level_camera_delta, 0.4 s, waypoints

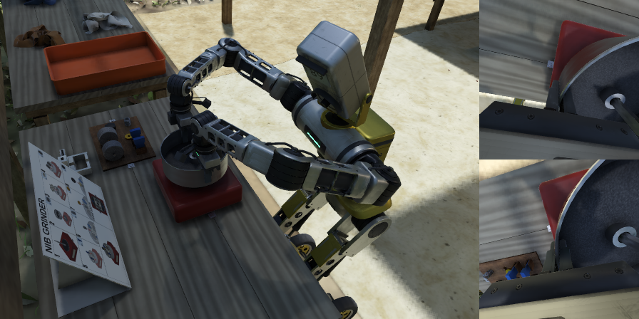R -164 837 1015, 0 100 0, 44 0 -90, 4. L -73 836 824, 1 100 0, -43 0 90, 4. Base. Camera 990, 2 68 74, 100 -3 0

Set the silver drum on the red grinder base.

R501528500500501500496 L501530499500500502496 B500500500
